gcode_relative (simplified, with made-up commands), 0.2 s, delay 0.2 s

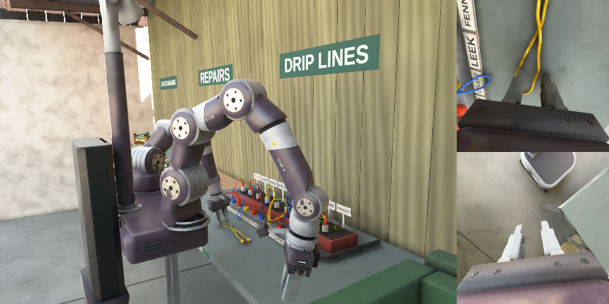R 204 -449 181, -12 19 -97, 52 85 10, 32. L 461 387 23, 23 0 -97, -97 4 -23, 32. Base. Camera -248 -1028 636, 46 87 -17, 88 -47 -4

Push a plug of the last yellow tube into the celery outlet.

T2 G91 G1 X0.1 Y0.1 Z31.9
